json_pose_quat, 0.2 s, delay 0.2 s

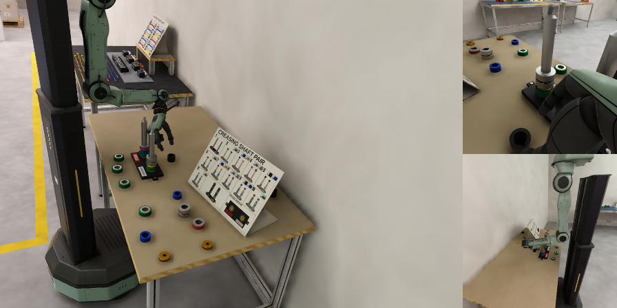R 313 -172 80, 20 -49 -85, -92 -39 1, 38, tips 19 17 149, 19 96 150, 8 52 89, -13 48 80. Base. Camera -447 -1470 947, 59 63 -51, 77 -62 13
{"arm": {"position": [0.313, -0.172, 0.080], "rotation": [0.155, 0.801, -0.532, 0.227], "gripper": 0.038, "thumb": [0.019, 0.017, 0.149], "index": [0.019, 0.096, 0.150], "middle": [0.008, 0.052, 0.089], "ring": [-0.013, 0.048, 0.080]}, "base": [0.000, 0.000, 0.000]}

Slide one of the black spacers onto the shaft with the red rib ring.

{"arm": {"position": [0.312, -0.172, 0.076], "rotation": [0.151, 0.800, -0.535, 0.225], "middle": [0.008, 0.053, 0.089]}}
